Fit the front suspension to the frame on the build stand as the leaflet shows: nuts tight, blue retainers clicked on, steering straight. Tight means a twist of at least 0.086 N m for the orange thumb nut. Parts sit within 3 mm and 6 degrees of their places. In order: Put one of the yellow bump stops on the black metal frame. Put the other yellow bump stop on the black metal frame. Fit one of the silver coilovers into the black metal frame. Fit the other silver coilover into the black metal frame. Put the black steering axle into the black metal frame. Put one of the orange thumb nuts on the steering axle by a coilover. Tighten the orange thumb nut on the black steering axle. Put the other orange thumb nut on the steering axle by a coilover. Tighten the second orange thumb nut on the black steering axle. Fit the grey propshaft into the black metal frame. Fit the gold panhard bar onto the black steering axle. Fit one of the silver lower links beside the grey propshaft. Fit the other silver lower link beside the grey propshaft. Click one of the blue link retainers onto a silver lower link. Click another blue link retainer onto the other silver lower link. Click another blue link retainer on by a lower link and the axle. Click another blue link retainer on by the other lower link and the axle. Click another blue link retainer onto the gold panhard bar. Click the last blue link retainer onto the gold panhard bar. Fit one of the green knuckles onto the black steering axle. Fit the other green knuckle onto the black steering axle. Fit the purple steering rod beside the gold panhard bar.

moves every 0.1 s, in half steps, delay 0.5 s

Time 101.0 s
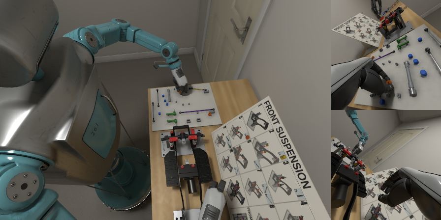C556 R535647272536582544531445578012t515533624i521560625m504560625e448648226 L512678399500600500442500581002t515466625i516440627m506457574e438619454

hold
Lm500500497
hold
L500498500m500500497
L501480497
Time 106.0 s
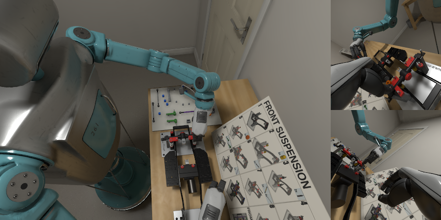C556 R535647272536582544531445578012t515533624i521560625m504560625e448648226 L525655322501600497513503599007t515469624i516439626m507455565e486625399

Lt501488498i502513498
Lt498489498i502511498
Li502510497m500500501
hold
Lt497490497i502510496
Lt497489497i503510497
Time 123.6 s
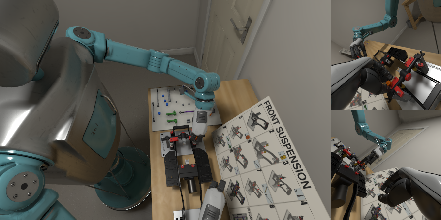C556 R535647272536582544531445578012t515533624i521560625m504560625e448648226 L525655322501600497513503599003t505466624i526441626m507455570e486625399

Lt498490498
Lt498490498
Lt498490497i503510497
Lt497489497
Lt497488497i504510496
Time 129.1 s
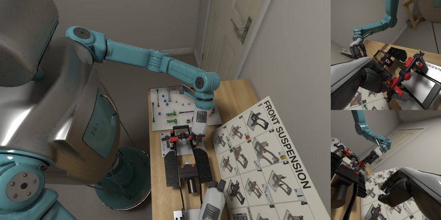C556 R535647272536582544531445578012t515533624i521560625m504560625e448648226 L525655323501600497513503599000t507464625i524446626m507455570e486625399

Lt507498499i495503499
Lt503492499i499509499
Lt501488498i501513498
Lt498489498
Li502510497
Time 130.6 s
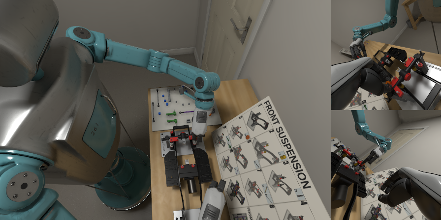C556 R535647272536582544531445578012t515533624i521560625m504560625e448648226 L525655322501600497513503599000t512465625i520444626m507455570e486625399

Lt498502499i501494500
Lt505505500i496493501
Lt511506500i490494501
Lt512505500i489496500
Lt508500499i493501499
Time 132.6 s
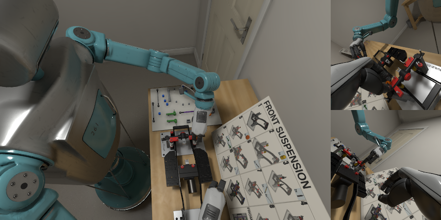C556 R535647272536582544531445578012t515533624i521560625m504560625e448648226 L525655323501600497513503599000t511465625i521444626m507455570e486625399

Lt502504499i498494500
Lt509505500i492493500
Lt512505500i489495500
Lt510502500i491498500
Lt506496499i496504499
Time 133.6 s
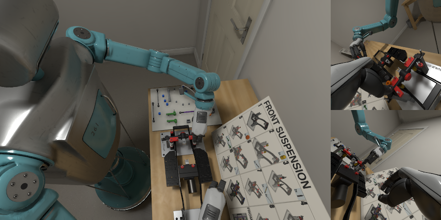C556 R535647272536582544531445578012t515533624i521560625m504560625e448648226 L525655322501600497513503599008t515469624i516437626m507455570e486625399

Li502510497
Lt497488498i503510497
Li503510497
Lt498487497i503510497
Lt499487497i502510497
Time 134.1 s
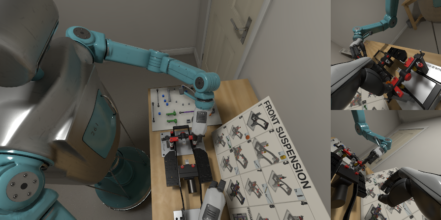C556 R535647272536582544531445578012t515533624i521560625m504560625e448648226 L525655322501600497513503599002t515466625i517443626m507455570e486625399

Lt500487497
Lt496497499i503499500
Lt494500499i504496500
Lt495501499
Lt499503499i500494500
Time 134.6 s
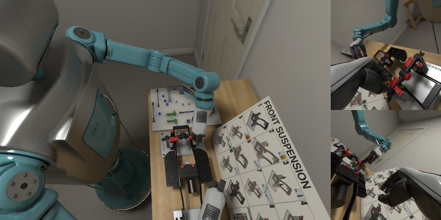C556 R535647272536582544531445578012t515533624i521560625m504560625e448648226 L525655323501600497513503599000t510464625i522445626m507455570e486625399

Lt506505500i494494500
Lt511505500i490494500
Lt511504500i490496500
Lt508499500i495502500
Lt504493499i499508499
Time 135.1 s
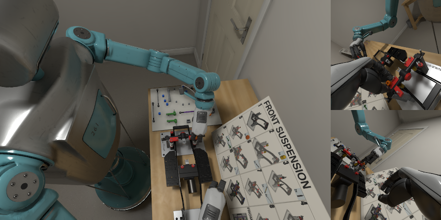C556 R535647272536582544531445578012t515533624i521560625m504560625e448648226 L525655322501600497513503599000t503464624i527443626m507455570e486625399

Lt501488498i501512498
Lt498489498i501511498
hold
Lt498490497i502510497
Lt498490497i503510497
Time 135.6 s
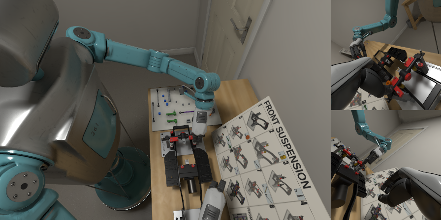C556 R535647272536582544531445578012t515533624i521560625m504560625e448648226 L525655322501600497513503599007t516469624i516438626m507455570e486625399

Lt498489497i504510497
Lt497488497
Lt498487498i503510497
Lt498487498i502510497
hold
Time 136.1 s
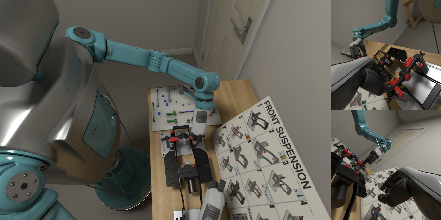C556 R535647272536582544531445578012t515533624i521560625m504560625e448648226 L525655322501600497513503599002t515466625i516443626m507455570e486625399

Lt496496499i503500500
Lt495499499i504498500
Lt494500499i505496500
Lt497502499i502495500
Lt503504499i496494500
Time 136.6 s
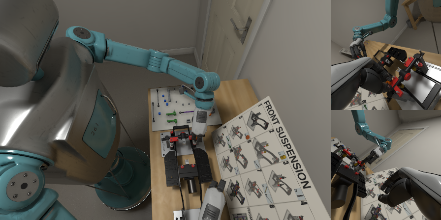C556 R535647272536582544531445578012t515533624i521560625m504560625e448648226 L525655323501600497513503599000t509464625i522446626m507455570e486625399

Lt510506500i491494501
Lt512505500i489495500
Lt509501500i492499500
Lt505495499i497505499
Lt502489498i500511498
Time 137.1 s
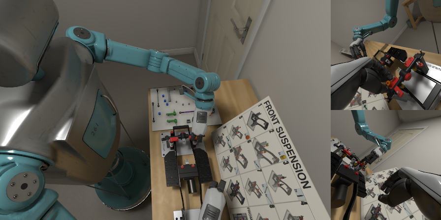C556 R535647272536582544531445578012t515533624i521560625m504560625e448648226 L525655322501600497513503599001t503465625i527442626m507455570e486625399

Lt501488498i502513498
Lt498490498
Li502510497
Lt497490497
Lt498489497i503510496
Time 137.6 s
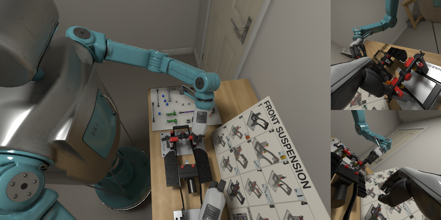C556 R535647272536582544531445578012t515533624i521560625m504560625e448648226 L525655322501600497513503599005t516467624i516440626m507455570e486625399

Lt497488497
Li504510497
Lt498487498
Lt499487498i502510498
hold
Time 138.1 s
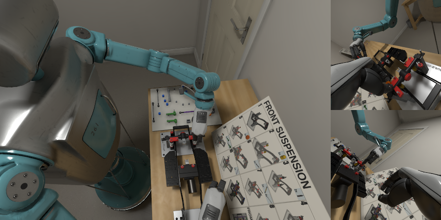C556 R535647272536582544531445578012t515533624i521560625m504560625e448648226 L525655322501600497513503599002t514466625i517443626m507455570e486625399

Lt495498499i503499500
L501502497t494500499i505497500
Lt495501499i504495500
Lt501503499i500494500
Lt507506500i493493500
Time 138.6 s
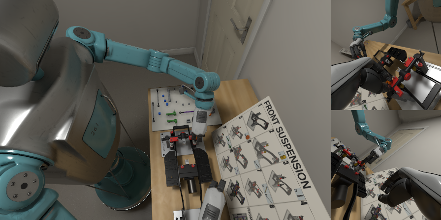C556 R535647272536582544531445578012t515533624i521560625m504560625e448648226 L525655323501600497513503599000t509464625i523446626m507455570e486625399

Lt512506500i489494500
Lt511503500i491498500
Lt507497499i495503499
Lt503491499i499509499
Lt501488498i501512498
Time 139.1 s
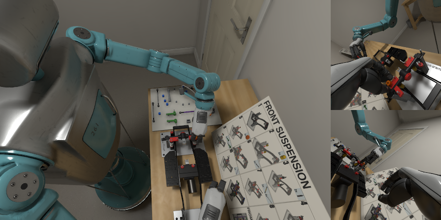C556 R535647272536582544531445578012t515533624i521560625m504560625e448648226 L525655322501600497513503599002t504465624i526441626m507455570e486625399

Lt498489498i501511498
Li502511497
Lt498490497
Lt498489497i503510497
Lt498489497i504510497
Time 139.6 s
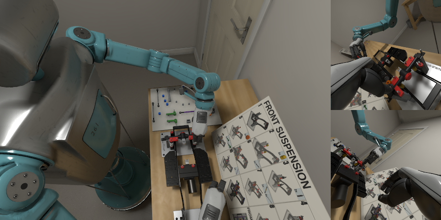C556 R535647272536582544531445578012t515533624i521560625m504560625e448648226 L525655322501600497513503599004t516466624i516440626m507455570e486625399

Lt497488497i504511497
Lt498487498i503511497
hold
Lt500487498i500510497
Lt496497499i503500500
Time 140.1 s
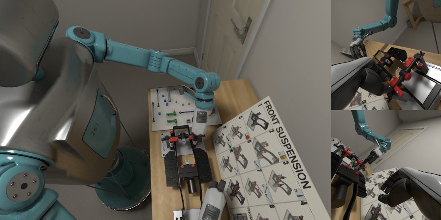C556 R535647272536582544531445578012t515533624i521560625m504560625e448648226 L525655322501600497513503599002t514466625i517442626m507455570e486625399

Lt494499499i505498500
Lt494500499i505497500
Lt498502499i501495500
Lt505505500i495494500
Lt511506500i490494500
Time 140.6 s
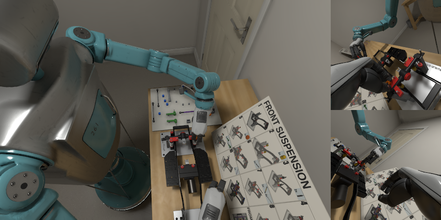C556 R535647272536582544531445578012t515533624i521560625m504560625e448648226 L525655323501600497513503599000t508464626i522446626m507455570e486625399

Lt513505500i490496500
Lt509500500i494501500
Lt504494499i498507499
Lt501488498i500512498
Lt498488497i501512497
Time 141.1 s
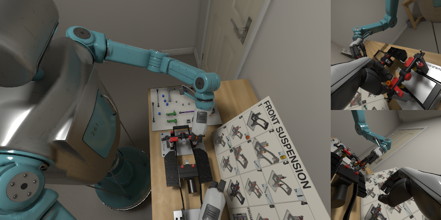C556 R535647272536582544531445578012t515533624i521560625m504560625e448648226 L525655322501600497513503599004t506466625i524440626m507455570e486625399

hold
Li502510497
Lt499489497i503510497
Lt498489497i504510497
Lt498488498i504511497
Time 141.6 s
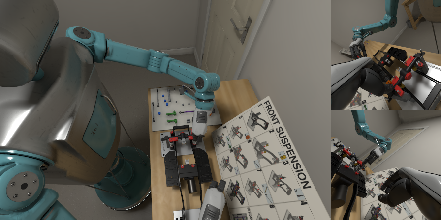C556 R535647272536582544531445578012t515533624i521560625m504560625e448648226 L525655322501600497513503599004t516467625i516441626m507455570e486625399

Lt498487498i503511497
Li502511497
Lt500487497
Lt496496499i502501500
Lt495498499i503499500
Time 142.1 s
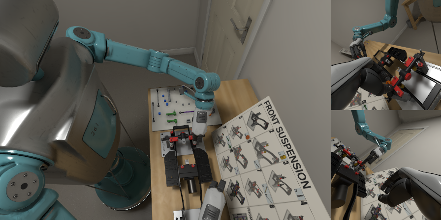C556 R535647272536582544531445578012t515533624i521560625m504560625e448648226 L525655322501600497513503599002t513466625i519442626m507455570e486625399

Lt495500500i505497500
Lt497501500i503497500
Lt503504500i498494500
Lt509506500i492494500
Lt512505500i488495500
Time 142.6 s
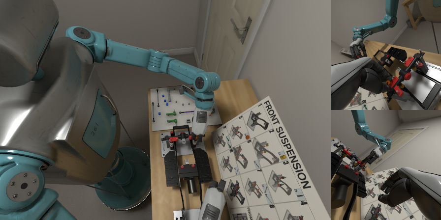C556 R535647272536582544531445578012t515533624i521560625m504560625e448648226 L525655323501600497513503599000t507464625i524445626m507455570e486625399

Lt510502499i491499500
Lt506496499i496504499
Lt502491498i500510498
Lt501488498i502512498
Lt498490498i502511498
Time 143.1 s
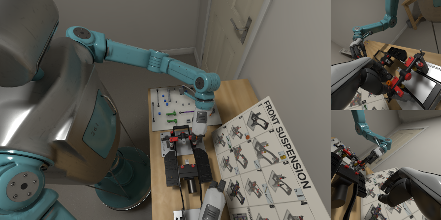C556 R535647272536582544531445578012t515533624i521560625m504560625e448648226 L525655322501600497513503599006t509468625i522439626m507455570e486625399

hold
Lt497490497i502510496
Lt498489497i503510496
Lt498488497
Lt498487497i503510497
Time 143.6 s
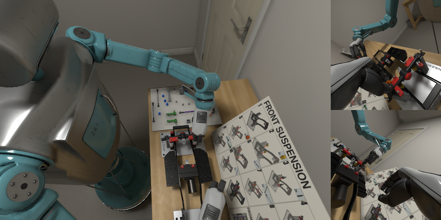C556 R535647272536582544531445578012t515533624i521560625m504560625e448648226 L525655322501600497513503599003t516466625i516441626m507455570e486625399

Li503511497
Lt499487498
Li501511497
Lt496497499i502500500
Lt495500499i504497500
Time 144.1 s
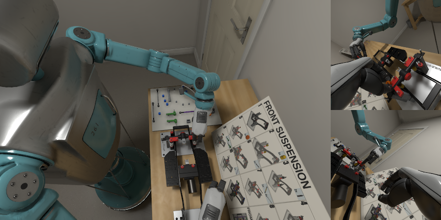C556 R535647272536582544531445578012t515533624i521560625m504560625e448648226 L525655322501600497513503599002t512465625i519443626m507455570e486625399

Lt496501499i504496500
Lt500503499i500495500
Lt506506500i494493500
Lt511506500i489494500
Lt511504500i490496500
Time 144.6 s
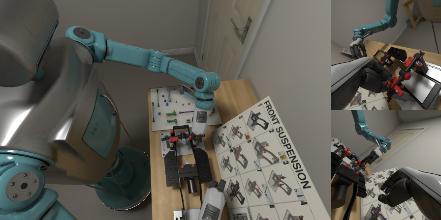C556 R535647272536582544531445578012t515533624i521560625m504560625e448648226 L525655323501600497513503599000t506463625i524446626m507455570e486625399

Lt507499500i494502500
Lt504492499i499508499
Lt501488498i501512498
Lt499489498i502511498
Lt498490498
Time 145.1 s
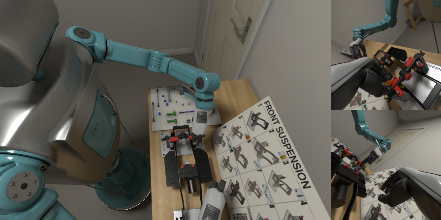C556 R535647272536582544531445578012t515533624i521560625m504560625e448648226 L525655322501600497513503599008t511469624i519438626m507455570e486625399

Li502510497
Lt498489497i503510497
Lt498489497i503510497
Lt497488497i503510497
Li503511497
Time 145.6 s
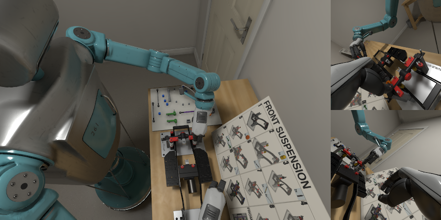C556 R535647272536582544531445578012t515533624i521560625m504560625e448648226 L525655322501600497513503599003t515466625i516441626m507455570e486625399

Lt498487498
Li501510497
Lt496496500i502501500
Lt495499499i504498500
Lt495500499i505497500
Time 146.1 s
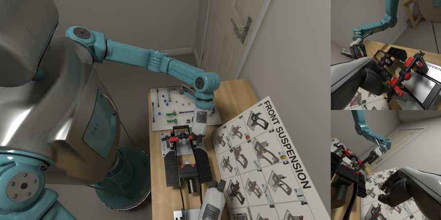C556 R535647272536582544531445578012t515533624i521560625m504560625e448648226 L525655322501600497513503599001t512465625i520443626m507455570e486625399

Lt498502499i502496500
Lt504505499i497494500
Lt510506500i491493500
Lt512505500i489495500
Lt509501500i492499500
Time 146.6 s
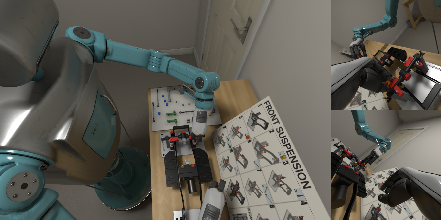C556 R535647272536582544531445578012t515533624i521560625m504560625e448648226 L525655322501600497513503599000t505464625i525445626m507455570e486625399

Lt505495499i497506499
Lt502489498i501511498
Lt501487498i502512498
Lt498490498
Lt497490497i501510497
